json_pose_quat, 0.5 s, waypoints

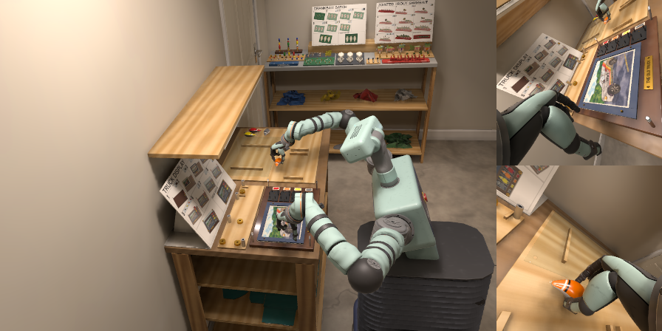R 595 -339 59, 0 0 -100, 90 -44 0, 18, tips 13 17 104, 13 59 105, 5 37 55. L 481 218 111, 0 0 -100, -82 58 0, 41, tips 13 -2 104, 12 -76 105, 5 -37 62. Base. Camera 295 1309 1085, 22 -82 -53, -97 -20 -10
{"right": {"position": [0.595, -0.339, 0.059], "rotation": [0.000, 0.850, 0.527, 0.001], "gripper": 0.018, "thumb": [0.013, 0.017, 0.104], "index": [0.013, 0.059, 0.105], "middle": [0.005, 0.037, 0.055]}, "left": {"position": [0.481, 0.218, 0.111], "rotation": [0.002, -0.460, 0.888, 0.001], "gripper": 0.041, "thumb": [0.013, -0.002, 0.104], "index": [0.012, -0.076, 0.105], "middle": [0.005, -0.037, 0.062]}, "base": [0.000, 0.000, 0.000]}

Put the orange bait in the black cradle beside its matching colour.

{"right": {"position": [0.545, -0.148, 0.076], "rotation": [0.007, 0.844, 0.535, 0.013], "gripper": 0.004, "thumb": [0.015, 0.025, 0.103], "index": [0.014, 0.051, 0.104], "middle": [0.005, 0.038, 0.054]}, "left": {"position": [0.481, 0.220, 0.110], "gripper": 0.042, "index": [0.012, -0.075, 0.105], "middle": [0.006, -0.037, 0.062]}}
